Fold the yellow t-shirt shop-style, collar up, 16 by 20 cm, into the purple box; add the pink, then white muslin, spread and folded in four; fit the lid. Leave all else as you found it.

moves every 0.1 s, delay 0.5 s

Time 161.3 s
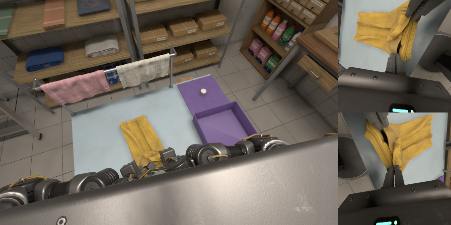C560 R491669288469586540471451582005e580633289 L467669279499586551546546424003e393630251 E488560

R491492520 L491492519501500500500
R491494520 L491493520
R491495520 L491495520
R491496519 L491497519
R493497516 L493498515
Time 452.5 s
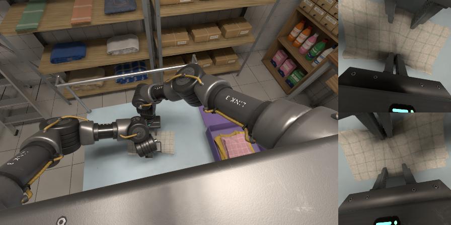C560 R474699327501598479400500496040e517590323 L476699306499598521600500505008e416612292 E488560

hold
hold
L499502500
hold
hold
hold
L499503500
hold
hold
L499502500
hold
hold
L499503500
hold
hold
L499502500
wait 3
L499503500
hold
hold
L499502500
hold
hold
L499503500
hold
hold
L499502500
hold
hold
L499503500
hold
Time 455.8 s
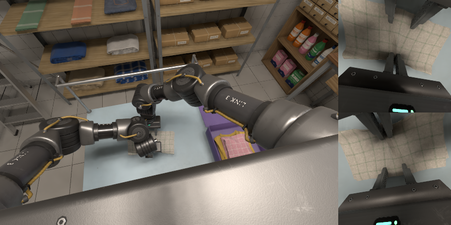C560 R474699327501598479400500496040e517590323 L476699306499598521600500505008e416612292 E488560

L499502500
hold
hold
R501502500500500500490
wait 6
R500503500
R500503500500500500490
hold
R501502500
hold
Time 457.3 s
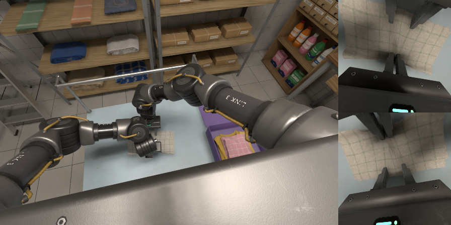C560 R474699327501598479400500496030e517590323 L476699306499598521600500505008e416612292 E488560

R501502500499500500490
hold
R500502500500500500497
hold
R500503500500500500495
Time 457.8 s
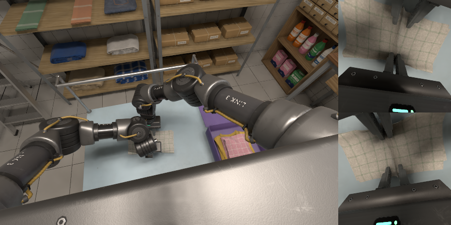C560 R474699327501598480400500496021e517590323 L476699306499598521600500505008e416612292 E488560

hold
hold
R501502500
hold
hold
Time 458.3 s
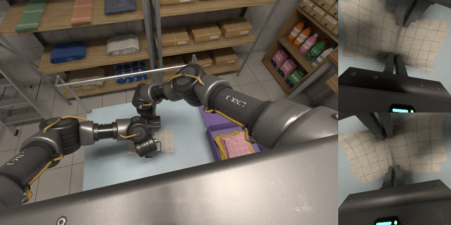C560 R474699327501598479400500496003e517590323 L476699306499598521600500505008e416612292 E488560

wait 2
R501502501 L499501500
R501501501 L499500499499500501500
R501500502e502503499 L499499499499500501495
R501499502e502504499 L499498500
R501498502e501502500 L499498500
L500498499
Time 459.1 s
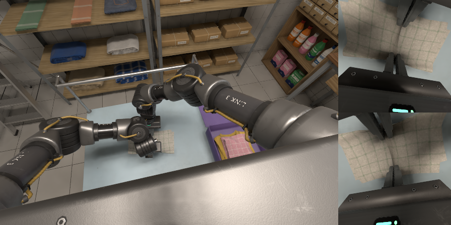C560 R474699327501598479400500496002e517590323 L476699306499598521600500505007e416612292 E488560

R500499501 L500498499
hold
hold
R500499501
R500497500 L500498499500501500500
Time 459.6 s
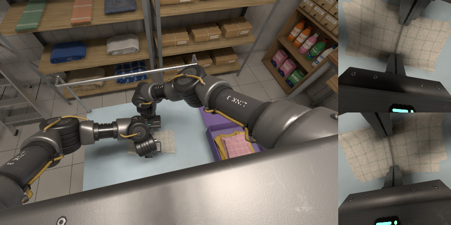C560 R475698328501598479400500495002e518591322 L475698306498598520600501505002e416612292 E488560

R500494500500501500500 L499495499
R501491500500502500500 L499491499500502500500
R501488501500503500500 L499488500500503500500
R502487501500503500500 L499487500499503500500
R502487501500503500500 L499488499499503500500
R501487500500503500500 L499487499500503500500
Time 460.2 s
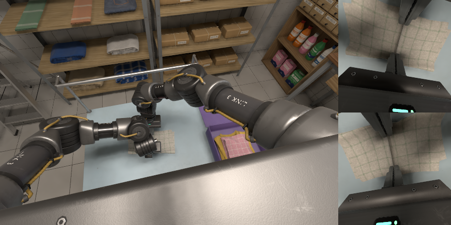C560 R475698328501598479400500496002e518590323 L475698305499598521600501504002e416611292 E488560

R501487501500503500500 L499488499500503500500
R501490500 L499490499e501491508
R501493500500502500500 L500494499e502490509
L500497500500501500500
L500499500
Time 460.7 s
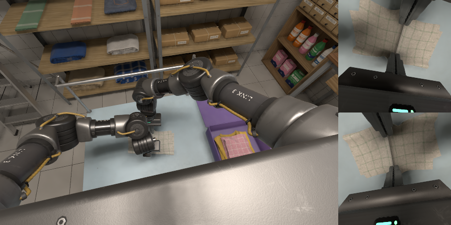C560 R475692328500598479400500501002e523587328 L475692306500598521600500499002e415609294 E488560

hold
hold
R500501500 L500501499
R500503501501499500500 L501503499499499500500
R500506501501498500500 L501506499
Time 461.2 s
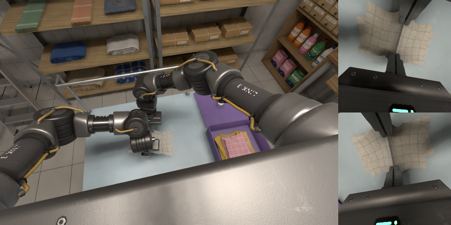C560 R476688328499598479400500504002e525585329 L474688306501598521600500497002e415605297 E488560

R500508500500498500500 L501508500500498500500
R500509500500498500500 L500509499500498500500
R499509500500498500500 L501509499500498500500
R499508500501498500500 L501508500500498500500
R499508500501498500500 L501508500500498500500
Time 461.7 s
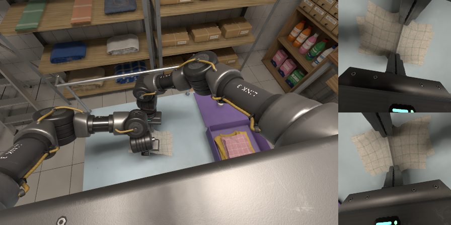C560 R475689328499598479400500503002e524585329 L475689306500598521600500497002e415606297 E488560

R500508501500498500500 L500508500500498500500
R499509500500498500500 L501509499500498500500
R499509500500498500500 L501509499500498500500
R499508500 L501508499500498500500
R500506500500499500500 L501506500
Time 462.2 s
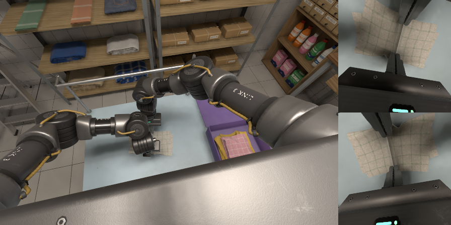C560 R475693328500598479400500499002e521588326 L475693306500598521600500501002e416608295 E488560

R500504500500499500500 L501505500
hold
hold
hold
hold
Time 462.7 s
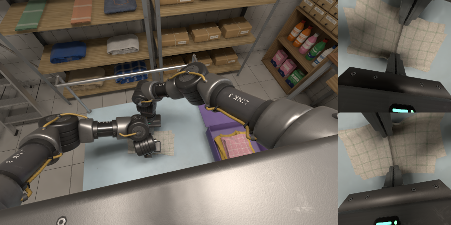C560 R475697328501598479400500496002e518591323 L475697306499598521600500504002e417610293 E488560

L500500499500500500510
L500500499500499500507
hold
L500499501
L500499500500500500508
hold
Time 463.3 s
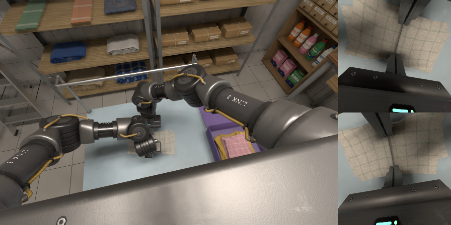C560 R475698328501598479400500496002e518591323 L475698306499598521600500504007e417611293 E488560

hold
hold
L500500500500500500508
hold
L500499500500500500508
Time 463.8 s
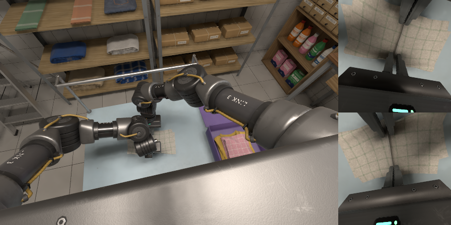C560 R475698328501598479400500496002e518591323 L475698305499598521600500505016e417611293 E488560

hold
L500499500500500500508
hold
L500499500
L500496499
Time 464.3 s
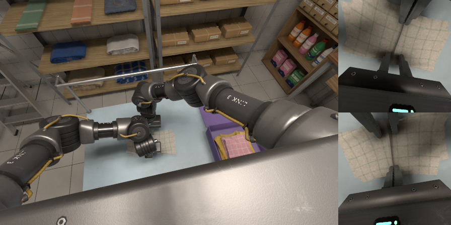C560 R475698328501598479400500496002e518591323 L475698305499598521600500505032e417611293 E488560

L500492499
L500490498
L500490498
L500490498
L501491498
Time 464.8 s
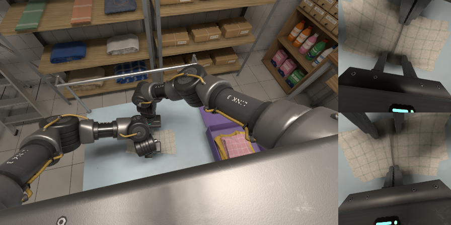C560 R475698328501598479400500496002e518591323 L475697305499598521600500505040e417611293 E488560

R500500498 L501494497
R500500495 L501498496
R500500494 L500499495
R500500494 L500500495
R500500494 L500500495
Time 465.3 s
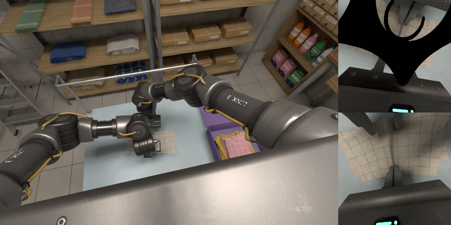C560 R475698328501598479400500496002e518591323 L475692304499598521600500505040e417609294 E488560

R501500494 L500500495
R501499494 L501500495
R501499494 L501500495
R500500494 L500500495e501505496
R500500494 L500500495e500508493
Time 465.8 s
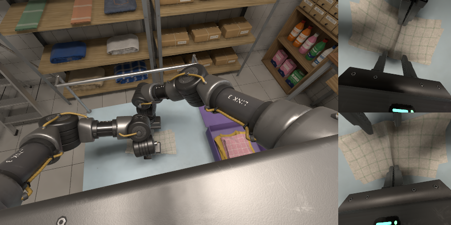C560 R475698325501598479400500496002e519591323 L475691302499598521600500505040e417610294 E488560

R500500494 L500500495e500509491
R500499495 L500500496e500508492
R500500496 Le500505495
L500500499
hold
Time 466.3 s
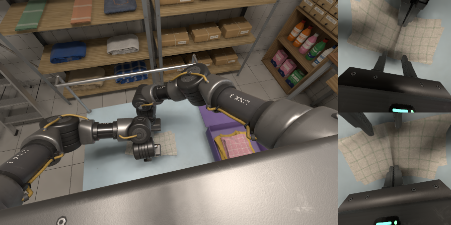C560 R475698322501598479400500496002e520591324 L476691300499598520600500505040e417612292 E488560

hold
hold
R500501500500500500510
R500502500500500500506
R500502500
R500502500
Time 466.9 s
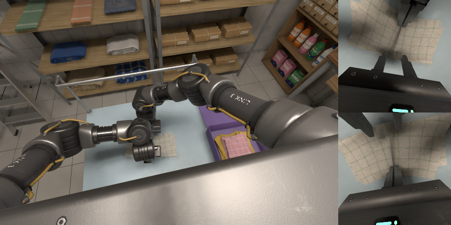C560 R475698321501598479400500496002e521592324 L476691299499598521600500505040e417614290 E488560

R500502500500500500507
hold
hold
hold
hold
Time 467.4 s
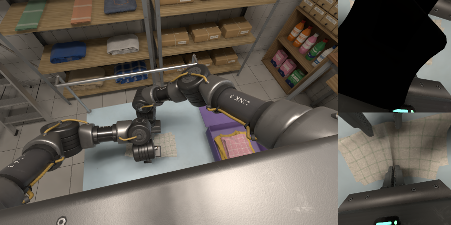C560 R475699321501598479400500496006e521592324 L476691299499598521600500505040e417614290 E488560

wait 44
R501501500501500500506
hold
R500501500500500500500
R500501500
R500501500500500500507
hold
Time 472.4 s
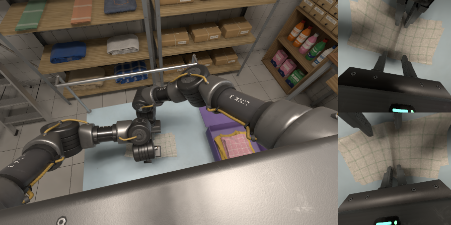C560 R475699321501598479400500495013e521592324 L476691299499598521600500505040e417614290 E488560

R500501500500500500507
hold
R500501500500500500507
hold
R500501500500500500507
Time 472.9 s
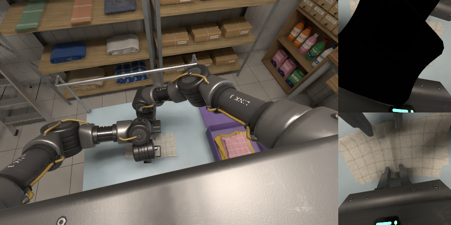C560 R475699321501598479400500495025e521592324 L476691299499598521600500505040e417614290 E488560

hold
hold
hold
hold
R500498500
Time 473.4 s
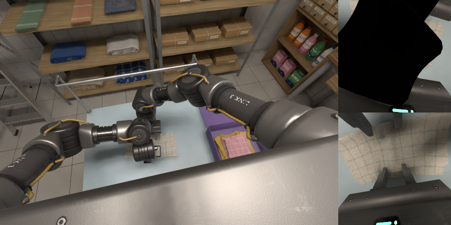C560 R475699321501598479400500495044e521592324 L476691299499598521600500505040e417614290 E488560

R500493500
R500490500
R501489500
R501489500
R500490500
R500494500
R500498499
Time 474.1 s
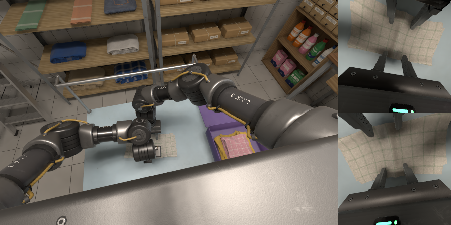C560 R475696321501598479400500495046e522591325 L476691299499598521600500505040e417614290 E488560

hold
hold
R500501499499500500500 L500503500500502500500
R500502499498500500496 L500505501500504500503e498497502
R500504499497500500500 L499507501500505500500
